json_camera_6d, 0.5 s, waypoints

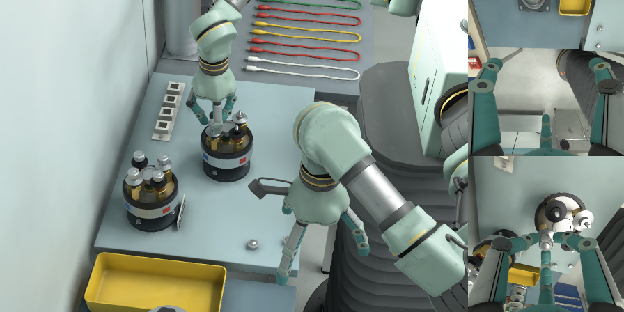R -44 -74 1661, -2 71 70, 95 24 -22, 27, tips 0 -21 146, 19 10 146, -19 11 146. L 122 138 1201, -1 72 70, -40 -64 65, 142, tips 0 82 147, 71 -41 147, -71 -41 147. Base. Camera 1266, 2 -71 -70
{"right": {"position": [-0.044, -0.074, 1.661], "rotation": [0.322, -0.659, 0.680, 0.947, 0.235, -0.220], "gripper": 0.027, "thumb": [0.000, -0.021, 0.146], "index": [0.019, 0.010, 0.146], "middle": [-0.019, 0.011, 0.146]}, "left": {"position": [0.122, 0.138, 1.201], "rotation": [-0.915, 0.273, -0.297, -0.403, -0.643, 0.651], "gripper": 0.142, "thumb": [0.000, 0.082, 0.147], "index": [0.071, -0.041, 0.147], "middle": [-0.071, -0.041, 0.147]}, "base": [0.000, 0.000, 0.000]}

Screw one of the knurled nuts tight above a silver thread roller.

{"right": {"position": [-0.044, -0.074, 1.660], "rotation": [-0.853, -0.375, 0.363, 0.522, -0.594, 0.613], "gripper": 0.028, "thumb": [0.000, -0.022, 0.147], "index": [0.019, 0.011, 0.146], "middle": [-0.019, 0.011, 0.146]}, "left": {"position": [0.122, 0.139, 1.201], "rotation": [-0.915, 0.273, -0.297, -0.403, -0.643, 0.651], "gripper": 0.142, "thumb": [0.000, 0.082, 0.147], "index": [0.071, -0.041, 0.147], "middle": [-0.071, -0.041, 0.147]}, "base": [0.000, -0.001, 0.000]}
